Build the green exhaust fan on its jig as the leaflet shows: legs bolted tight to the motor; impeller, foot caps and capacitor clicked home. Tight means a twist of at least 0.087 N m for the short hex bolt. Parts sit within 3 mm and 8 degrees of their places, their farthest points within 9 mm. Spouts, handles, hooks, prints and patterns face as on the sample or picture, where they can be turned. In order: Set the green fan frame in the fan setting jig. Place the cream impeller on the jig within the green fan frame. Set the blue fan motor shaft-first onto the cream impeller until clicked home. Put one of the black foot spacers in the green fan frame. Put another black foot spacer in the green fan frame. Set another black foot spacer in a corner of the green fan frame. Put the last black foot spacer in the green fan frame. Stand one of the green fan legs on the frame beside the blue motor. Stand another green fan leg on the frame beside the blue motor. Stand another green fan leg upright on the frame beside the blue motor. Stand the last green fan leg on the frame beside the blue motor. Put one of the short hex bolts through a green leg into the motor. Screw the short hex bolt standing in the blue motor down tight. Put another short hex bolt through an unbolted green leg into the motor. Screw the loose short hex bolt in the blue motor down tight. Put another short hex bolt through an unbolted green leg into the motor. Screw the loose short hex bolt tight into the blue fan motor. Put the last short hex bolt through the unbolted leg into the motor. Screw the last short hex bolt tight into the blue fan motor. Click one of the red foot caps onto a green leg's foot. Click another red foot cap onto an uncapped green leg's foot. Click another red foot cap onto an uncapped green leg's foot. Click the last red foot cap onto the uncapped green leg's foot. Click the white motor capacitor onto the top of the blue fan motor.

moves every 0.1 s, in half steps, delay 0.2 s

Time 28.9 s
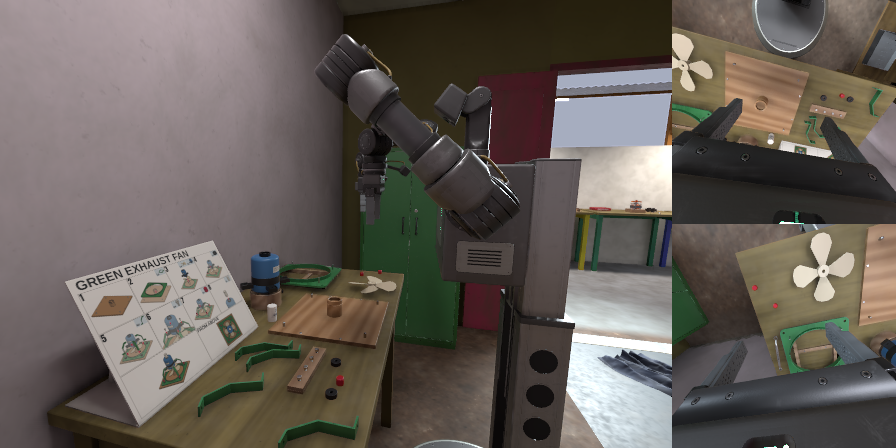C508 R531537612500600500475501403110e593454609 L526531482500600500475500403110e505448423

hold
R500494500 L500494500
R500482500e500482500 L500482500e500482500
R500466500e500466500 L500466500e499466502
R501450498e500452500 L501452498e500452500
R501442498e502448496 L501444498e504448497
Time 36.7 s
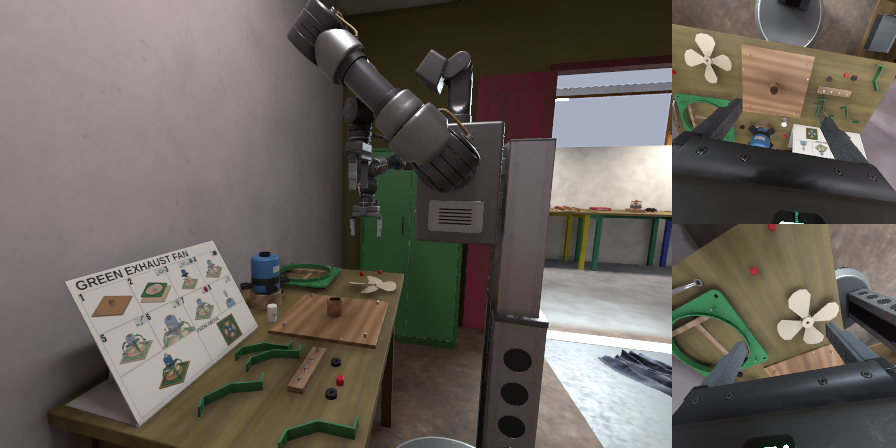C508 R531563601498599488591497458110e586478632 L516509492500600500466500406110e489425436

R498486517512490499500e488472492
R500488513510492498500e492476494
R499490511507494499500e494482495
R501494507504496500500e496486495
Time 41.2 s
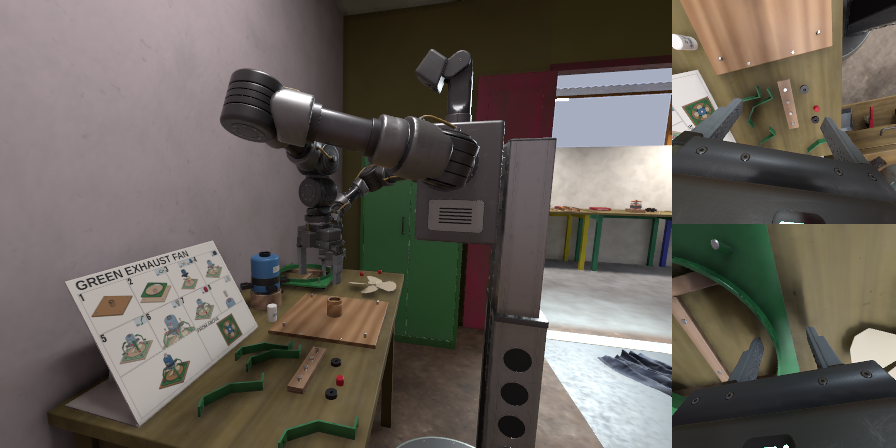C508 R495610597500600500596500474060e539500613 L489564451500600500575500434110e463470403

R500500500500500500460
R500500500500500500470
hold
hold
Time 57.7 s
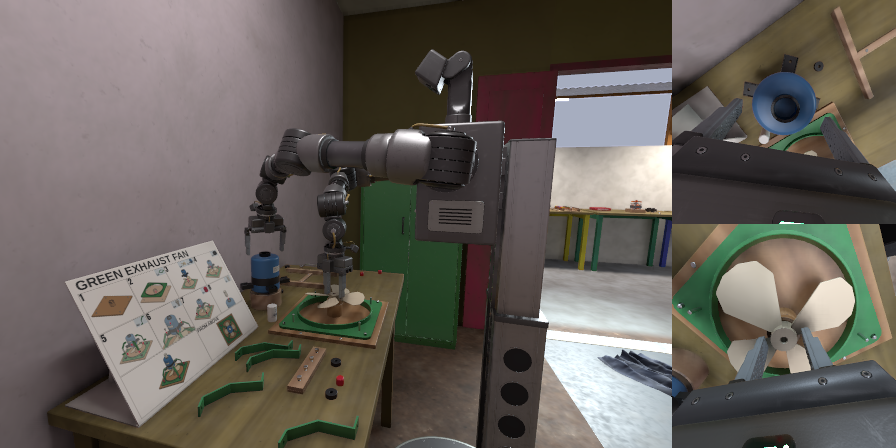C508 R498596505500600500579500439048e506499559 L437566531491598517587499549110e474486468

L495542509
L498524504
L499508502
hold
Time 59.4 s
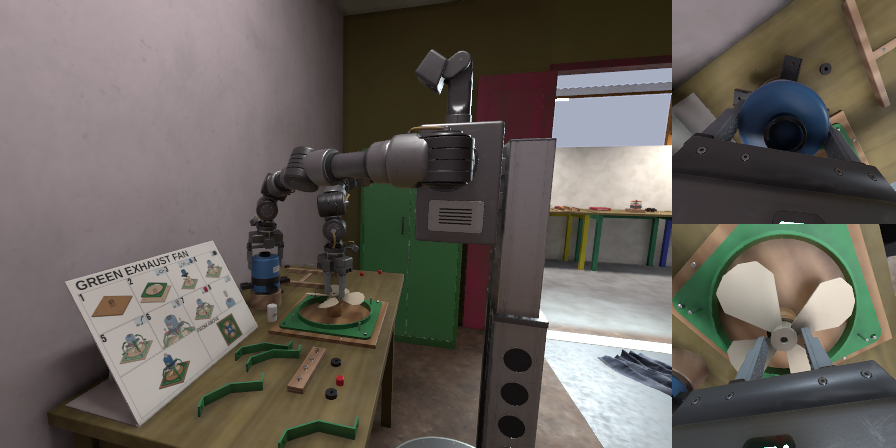C508 R498596505500600500579500439048e506499559 L436580534490598517587500549096e478495474

hold
hold
hold
R500484500 L500486500
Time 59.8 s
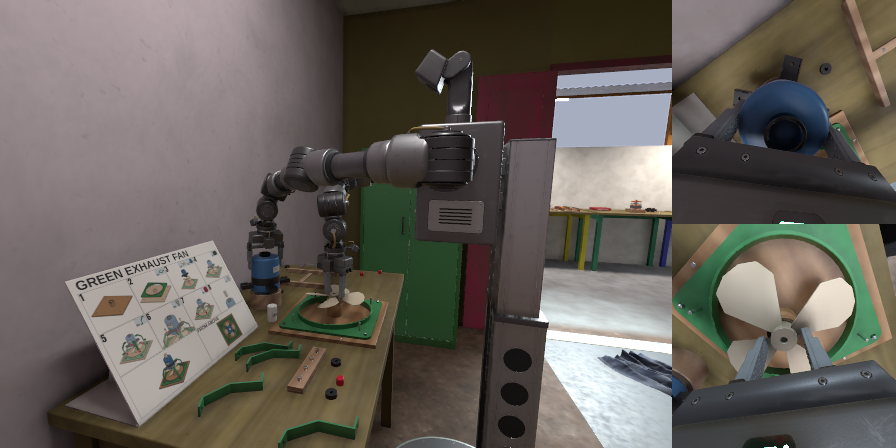C508 R498596505500600500579500439048e506499559 L436580534490598517587500549096e478495474

R503468504500498500500 L500468500
R508454520500492500500 L500442500
R519450541500486500500 L502418501
R531460570499480502500 L508392497
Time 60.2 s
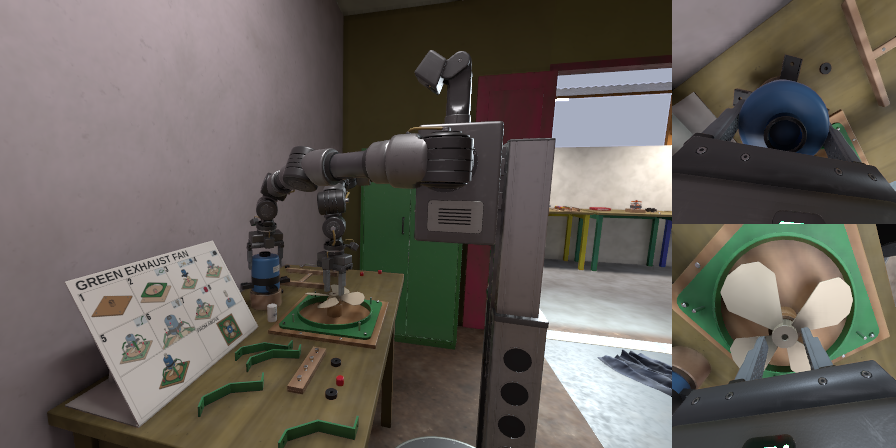C508 R498593506500600500580500440048e506497559 L435579534491598517587500549096e478495473

R541478591499478502500 L519390494502500501500
R543492604500478500500e539484595 L546412481
R540494604501478498500e544482593 L578440466
R540494602501478498500e551484597 L597450456e464456418
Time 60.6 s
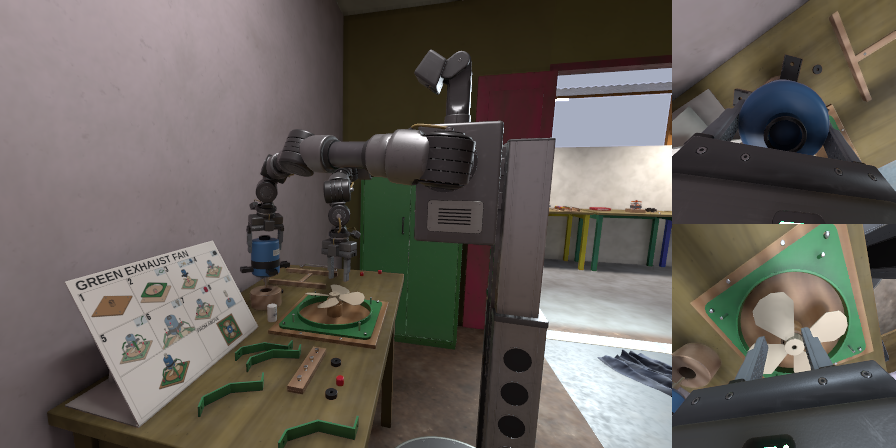C508 R503586518499600499587500450048e509490573 L436563533490598517587500550096e476483470

R542492601500478500500e560488597 L605454451e475454431
R543492604502478501500 L608460452e484458444
R542492601502478501500 L612470454e493456458
R535496581500482500500 L609480455e500458470
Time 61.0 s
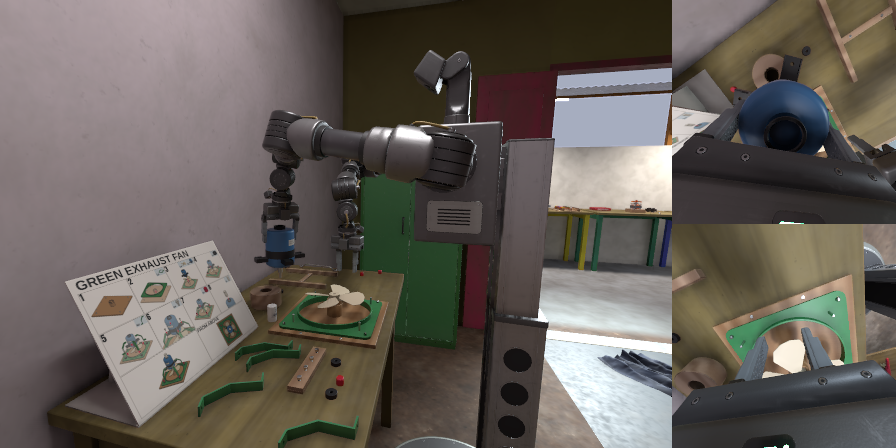C508 R510585539500600499593500464048e520487593 L453554526490598517587500550096e469474455

R522496557500486500500 L608488452e503466481
R512498529 L609498451e503482490
L606504452e504494502
L605512453e505500512
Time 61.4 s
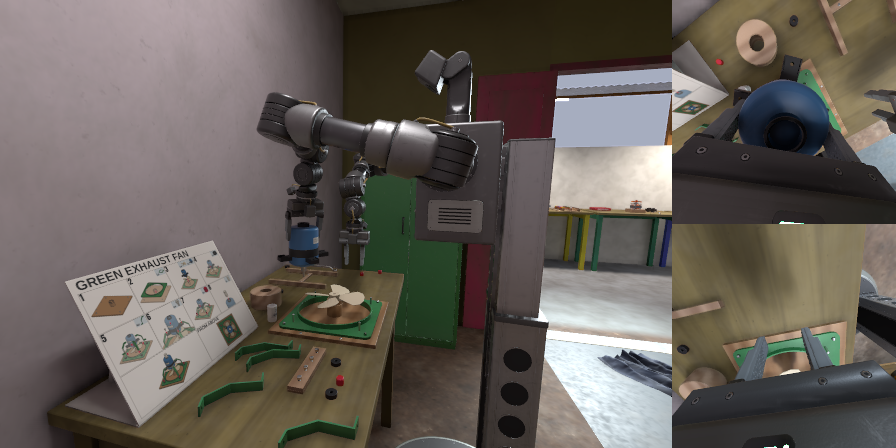C508 R517584556500600499597500476048e533485607 L474551517490598517587501550096e468467448

R501498498 L595518459e509504522
L564524472e505514521
L528524490e502518514
L504514497500498500500e501512507
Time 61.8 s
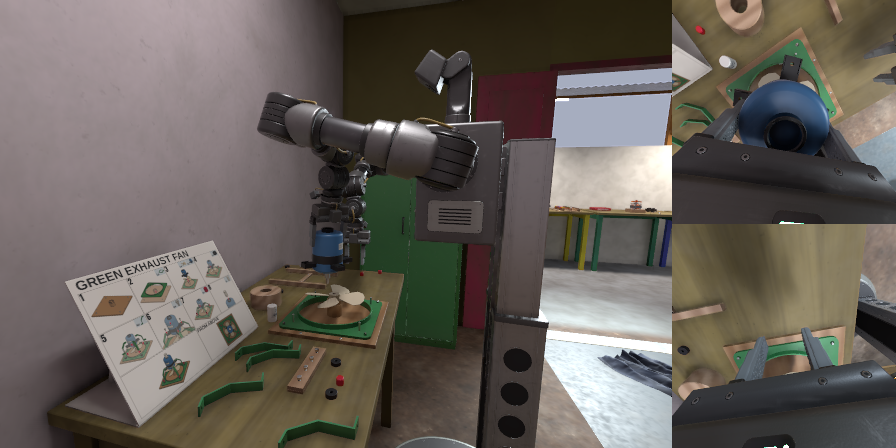C508 R517583557500600500597500477048e534485608 L494555508490598518587500550096e469467449

Le501504503
Le501494498
Le503492499
Le503492499
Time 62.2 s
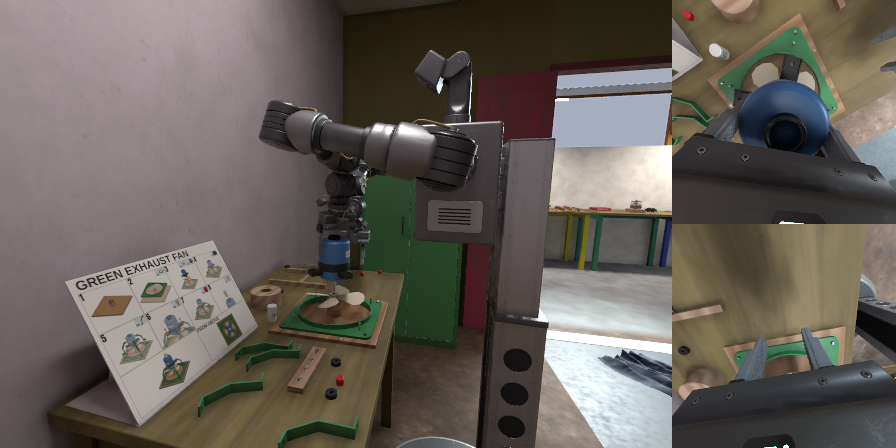C508 R517583558500600500597500477048e533485608 L497560507490598517587500550096e468471451

Le503494499
Le501494498
Le501492498
hold
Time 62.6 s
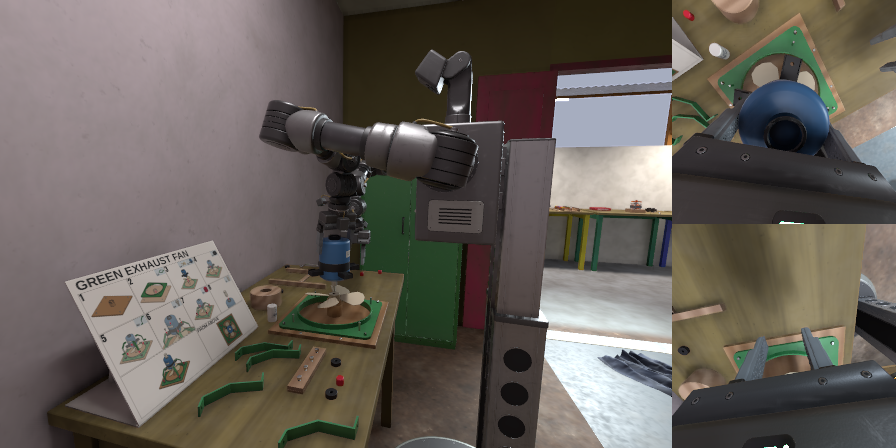C508 R517583558500600500597500477048e533485608 L498559507490598517587500550096e468471451

L504496497e502500501
L503500499e500502500
L501502498e500504500
L501502498500502500500e500502500
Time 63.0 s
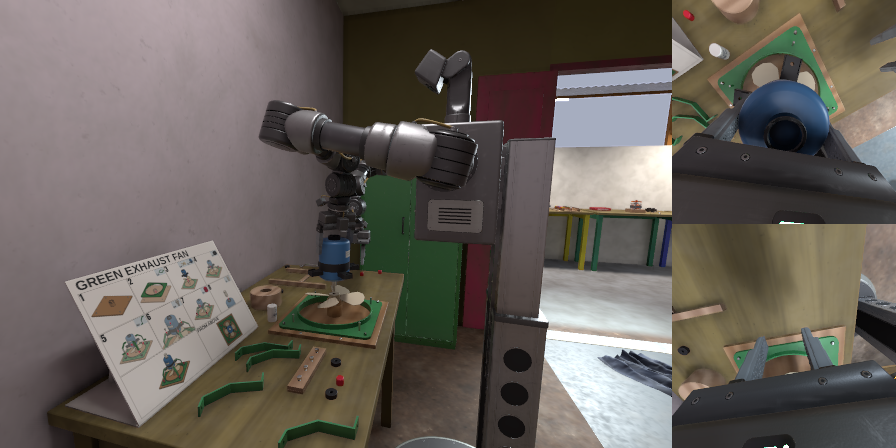C508 R517583557500600500597500477048e533485608 L498560507490598517587500550096e468471451

L502502496e500502500
L502504496e500502500
L501506498500500500500e501508503
L501504498e500502500
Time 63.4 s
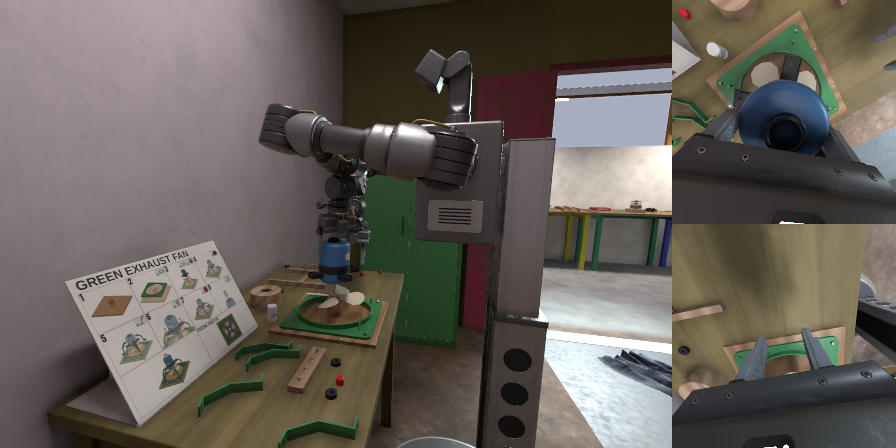C508 R517583558500600500597500477048e533485608 L497562507490598517587500549096e468473452

L503502499e503500504
L504500497e503502504
L504500497e498504499
L503502499e498504499
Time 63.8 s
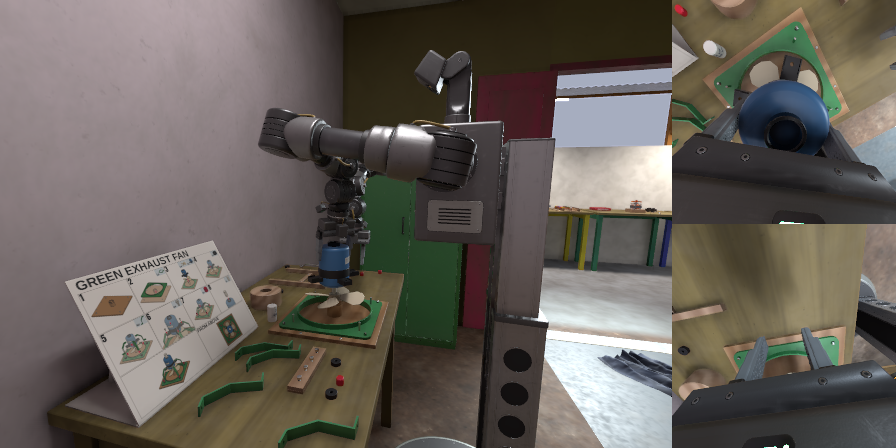C508 R517583558500600500597500477048e533485608 L497565507491598517587500549096e468475452

L501502498e503502504
L501508498e501506503
L501512498e501510503
L500518500e497518501
